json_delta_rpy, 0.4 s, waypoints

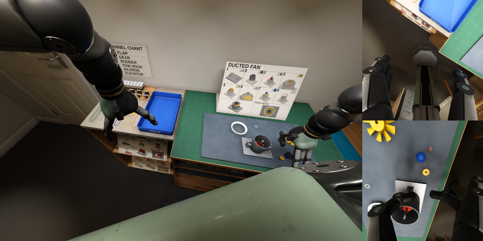R 225 -539 939, -1 1 -100, -98 22 1, 27, tips 0 -23 129, 23 97 134, 0 21 131, -23 98 134. L 404 68 1122, 0 0 -100, 0 -100 0, 126, tips 0 76 145, 23 -74 147, 0 -74 147, -23 -74 147. Base. Camera 123 -22 1470, 59 -17 -79, -28 -96 0

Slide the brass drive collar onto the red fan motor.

{"right": {"position": {"x": -20.2, "y": -20.7, "z": -45.4}, "rotation": {"roll": -0.2, "pitch": -0.9, "yaw": 2.5}, "grip": 0.22, "thumb": {"thumb_x": 0.0, "thumb_y": -0.7, "thumb_z": 0.0}, "index": {"index_x": 0.0, "index_y": 6.2, "index_z": -5.7}, "middle": {"middle_x": 0.0, "middle_y": 0.6, "middle_z": 0.0}, "ring": {"ring_x": 0.0, "ring_y": 5.0, "ring_z": -4.0}}, "left": {"position": {"x": 1.7, "y": -1.0, "z": -0.7}, "rotation": {"roll": 0.2, "pitch": 0.0, "yaw": 0.0}}, "base": {"forward": 0.0, "left": -0.1, "turn_left": 0.0}}
